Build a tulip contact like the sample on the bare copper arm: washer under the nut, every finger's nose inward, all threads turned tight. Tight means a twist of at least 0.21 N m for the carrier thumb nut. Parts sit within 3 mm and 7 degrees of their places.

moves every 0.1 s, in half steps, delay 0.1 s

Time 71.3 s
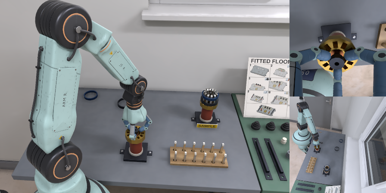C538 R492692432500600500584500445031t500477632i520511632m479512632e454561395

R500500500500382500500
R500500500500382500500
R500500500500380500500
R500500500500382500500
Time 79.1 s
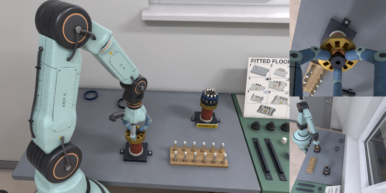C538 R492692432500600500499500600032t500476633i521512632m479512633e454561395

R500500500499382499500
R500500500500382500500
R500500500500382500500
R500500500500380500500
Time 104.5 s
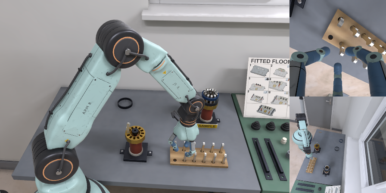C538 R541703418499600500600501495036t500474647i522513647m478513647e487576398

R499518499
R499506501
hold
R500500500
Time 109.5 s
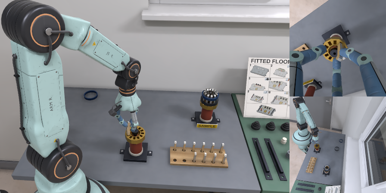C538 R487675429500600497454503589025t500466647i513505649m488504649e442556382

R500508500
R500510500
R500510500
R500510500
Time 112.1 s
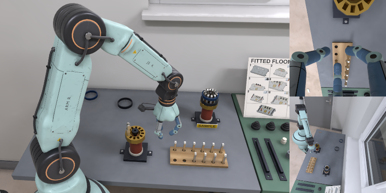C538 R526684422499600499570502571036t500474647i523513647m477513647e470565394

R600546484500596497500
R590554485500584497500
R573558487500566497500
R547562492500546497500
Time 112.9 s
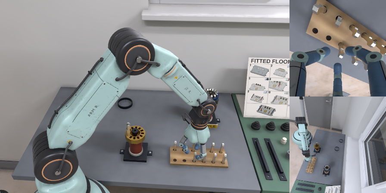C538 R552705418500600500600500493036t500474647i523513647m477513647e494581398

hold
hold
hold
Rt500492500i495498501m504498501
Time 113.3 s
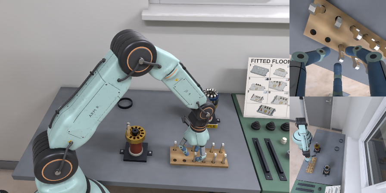C538 R552708418500600500600500493036t500474647i523513647m477513647e495582399

hold
Rm504498501
Ri496498501m504498501
Ri496497501m504498501
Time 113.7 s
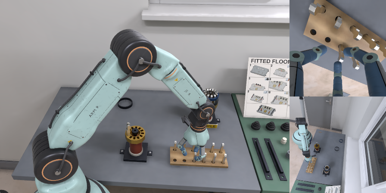C538 R551708418500600500600500494035t500466647i518511648m481511648e495582399

Ri496497501m504497501
Ri494497500m505497500
Ri493496498m506496499
Ri493496498m507496498
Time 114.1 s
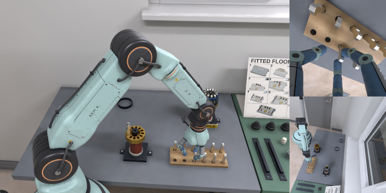C538 R551708418500600500600500494027t500466647i513507649m486508649e495582399

Ri491495496m508496497
Ri490497496m508497497
Ri491498496m508498497
R500496500i492499497m508499497
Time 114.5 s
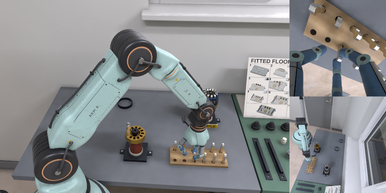C538 R551708418500600500600500494024t500466647i512504648m486505649e495582399

R500482500
R497464500500498500500
R486446499500488500500
R472436502500476500500
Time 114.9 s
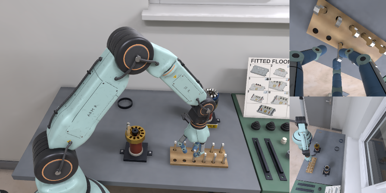C538 R550701418500600500600500497024t500466647i512504648m486505649e490578397

R453436505500454500500
R435444506499432501500
R423450508499412501500
R418456508499402501500
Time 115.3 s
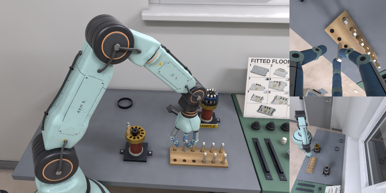C538 R539689419501600500594500535024t500466647i512504648m486505649e480570395

R422460507497400500500
R426462508497398500500
R428464507499396501500
R428464507497396503500
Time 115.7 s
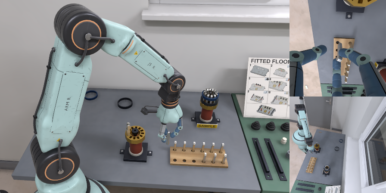C538 R523680421502600499544500590024t500466647i512504648m486505649e464562391

R428464507497396503500
R426462508497396503500
R423460508497400503500
R420462508497406503500
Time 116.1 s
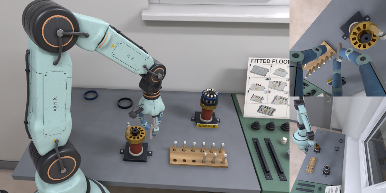C538 R507672422502600498468503595024t500466647i512504648m486505649e450557385

R423472508497416503500
R433484507499432501500
R450506508500454503500
R470526509500476503500
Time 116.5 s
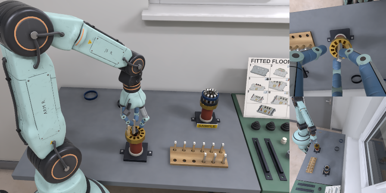C538 R490668424503600498420504559024t500466647i512504648m486505649e437555376

R486534508500490503500
R494530505
R499516501500500500500
R500504500
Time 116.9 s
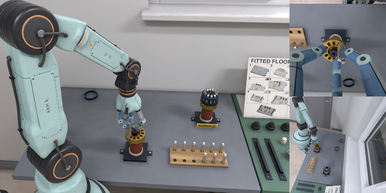C538 R488674425502600497417503555024t500466647i512504648m486505649e440556379

hold
hold
R501502501501504501500
R504504504504508502500
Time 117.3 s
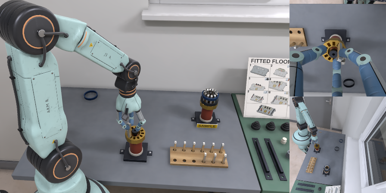C538 R488674425502600497417503556024t500466647i512504648m486505649e440556379

R507506505504512502500
R506506503504510502500
R503506503
R500506500
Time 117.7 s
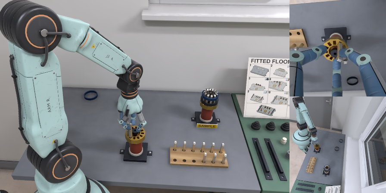C538 R489675426500600500421500561024t500466647i512504648m486505649e441556380

R500506500
R500506500
R500508500
R500510500
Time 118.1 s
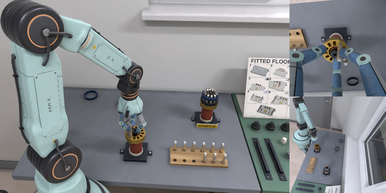C538 R489677426500600500421500561024t500466647i512504648m486505649e442556381

R500510500
R500510500
R500512500
R500508500
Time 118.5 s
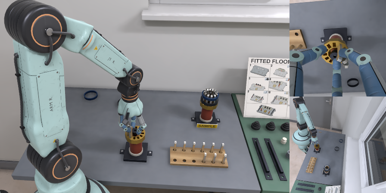C538 R489680426500600500421500561024t500466647i512504648m486505649e444556383

hold
hold
Ri495499498m505499498
Ri499500500m501500500
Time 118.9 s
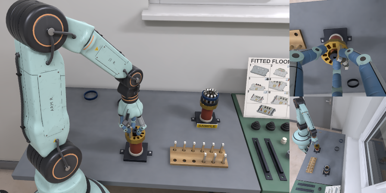C538 R489680426500600500421500561024t500466647i512504648m486505649e444556383

Rt500498500i501501500m499501500
R500496500t500496500i503502500m497502500
R501484499t500497500i503502499m497502499
R504470499500502500500t500502500
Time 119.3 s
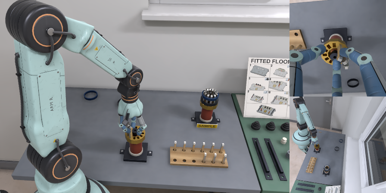C538 R489679426500600500421500561030t500464647i514505649m484506649e444556383

R516460499500508500500t500506500i508506499m492506499
R530460497500518500500t500509500i509507499m492506499
R551478494500538500500t500508500i507506499m495505499
R571500492499556501500
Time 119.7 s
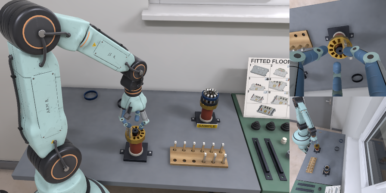C538 R494671426501600501428500569036t500471647i521511647m477511648e441556380

R587520491499576501500i501501500m500501499
R594532490500590500500
R594536487500598500500i499500500
R592536488499602499500
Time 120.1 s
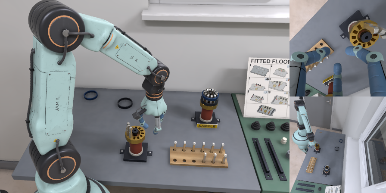C538 R515677423499600500488500599036t500474647i523513647m477513646e457559389

R591536490499606499500
R588534490500604497500
R588534490501606499500m501500500
R590536488500604500500
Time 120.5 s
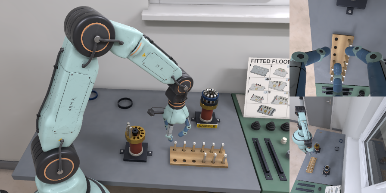C538 R535684420500600500563500578036t500474647i522513647m477513646e473566393

R592538488499602499500
R595540488499596499500
R585546489501584499500
R571552492501570499500
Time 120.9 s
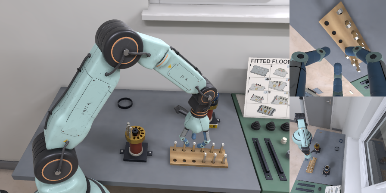C538 R554693418499600500598501518036t500474647i522513647m478513646e490577396

R548558494500548497500
R526558498500528497500
R510548499
R503532500
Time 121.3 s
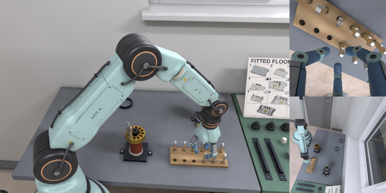C538 R562705417500600500600500493036t500474647i522513647m478513646e499585397

R500518500500500500500
hold
hold
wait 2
Rt500492500i496498501m504497501
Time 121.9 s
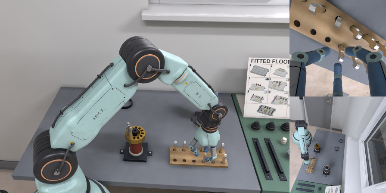C538 R562707417500600500600500493036t500474647i522513647m478513646e500586398

hold
Ri496498501m504497501
Ri496498501m505498501
Ri496497501m505498501
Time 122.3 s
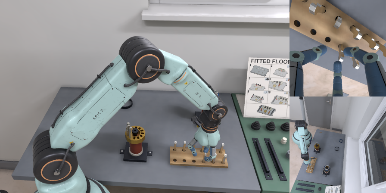C538 R562707417500600500600500493035t500466647i519511648m482510648e500586398

Ri496497501m505498501
Ri494497500m505497500
Ri493496498m506496498
Ri492496497m507495497
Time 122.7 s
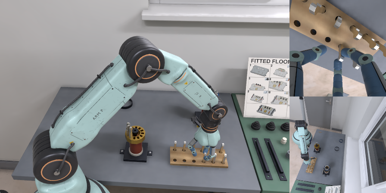C538 R562707417500600500600500493027t500466647i514508649m487508649e500586398

Ri491496496m508496497
hold
Ri492499497m508500498
R500496500
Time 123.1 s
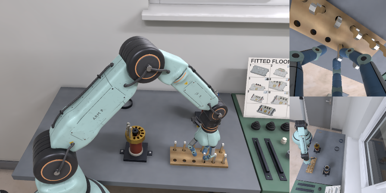C538 R562708417500600500600500493025t500466647i513505649m487505649e500586398

R499482501
R496464501500498500500m508499497
R486446499500488500500
R472436502500472500500
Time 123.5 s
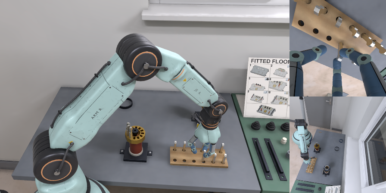C538 R560701417500600500600500497025t500466647i513505649m487505649e496582397

R452436504499448499500
R435446506499428499500
R426456505500410500500
R423462505499400501500
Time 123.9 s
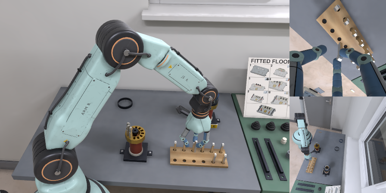C538 R547688418501600500588499547025t500466647i513505649m487505649e483571395

R428466507497398500500
R429466506497394500500
R432468506499394501500
R435470506499394501500
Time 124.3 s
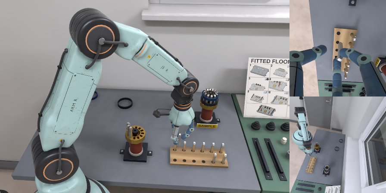C538 R532681419502600500530500595025t500466647i513505649m487505649e469564392

R435470506497396500500
R433470504497396500500
R433470504497396500500
R430468507497394503500
